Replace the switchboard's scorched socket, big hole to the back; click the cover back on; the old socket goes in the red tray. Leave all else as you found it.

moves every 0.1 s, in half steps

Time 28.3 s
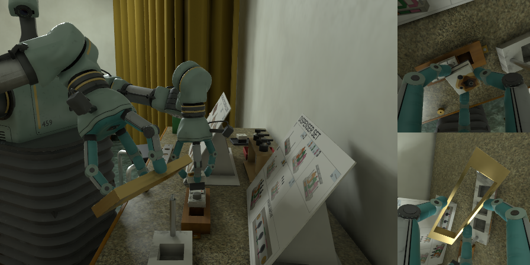C515 R480546356554577467431564534065t500461647i532527649m468527649e389523345 L501573429507599491514490401046t500527646i529485646m471485646e487539500

L492424534476458488500
L494426535477458489500
L495428537477458489500
L496428541477458492500i482506494m519506494
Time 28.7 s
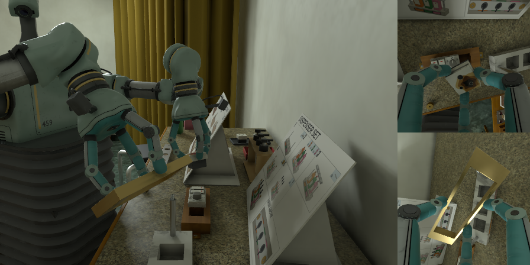C515 R480546356554577467431564534065t500461647i532527649m468527649e389523345 L500561434517597481535476410046t500527646i529485646m471485646e490532510

L498432542479458493500
L499436547480456495500
L502440547479456496500
L504442551479456496500e504466554
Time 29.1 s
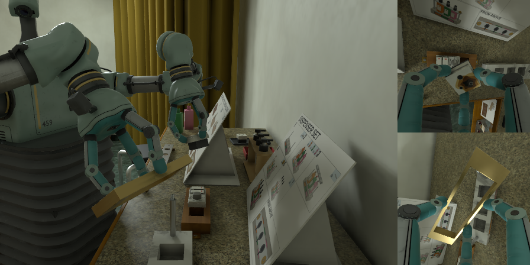C515 R480546356554577467431564534065t500461647i532527649m468527649e389523345 L500550441526593474555464425046t500527645i529485646m471484646e492523520

L507444551479456499500
L507446554480456500500i481506494
L508448555480454500500
L509452556482454502500
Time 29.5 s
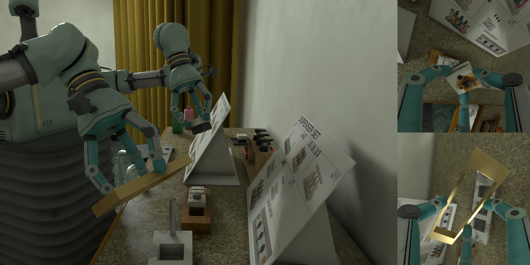C515 R480546356554577467431564534065t500461647i532527649m468527649e389523345 L502542449534589471571455446046t500527645i529484646m471484646e492517529

L511456558482454502500
L512456559482456505500
L512458559482456505500
L514458561482456505500
